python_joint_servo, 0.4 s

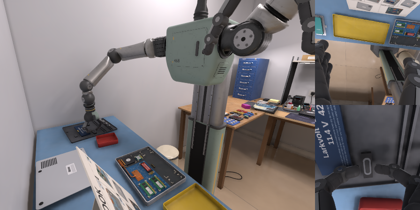R joints 77 63 -119 80 -52 1 -74, 437 -502 16, -6 -1 -100, -100 -5 6, 22, tips 0 -21 128, 23 102 129, 0 19 131, -23 103 129. L joints -5 138 21 117 -74 47 -134, 412 362 514, 0 0 -100, 0 -100 0, 126, tips 0 76 145, 23 -74 147, 0 -74 147, -23 -74 147. Torso joints 853. Base. Camera 690 464 482, -62 -73 -28, -77 64 3
right.servo_j([1.339, 1.105, -2.074, 1.400, -0.912, 0.019, -1.300])
right.gripper.move(0.022)
right.move_thumb(0.000, -0.021, 0.128)
right.move_index(0.023, 0.102, 0.129)
right.move_middle(0.000, 0.019, 0.131)
right.move_ring(-0.023, 0.103, 0.129)
left.servo_j([-0.088, 2.409, 0.373, 2.036, -1.288, 0.824, -2.346])
left.gripper.move(0.126)
left.move_thumb(0.000, 0.076, 0.145)
left.move_index(0.023, -0.074, 0.147)
left.move_middle(0.000, -0.074, 0.147)
left.move_ring(-0.023, -0.074, 0.147)
torso.move(0.853)
base.move(0.000, 0.000, 0.000)

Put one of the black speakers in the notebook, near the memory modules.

right.servo_j([1.321, 1.088, -2.076, 1.372, -0.897, 0.032, -1.308])
right.gripper.move(0.021)
right.move_thumb(0.000, -0.021, 0.129)
right.move_ring(-0.023, 0.102, 0.129)
left.servo_j([-0.090, 2.410, 0.374, 2.034, -1.288, 0.824, -2.346])
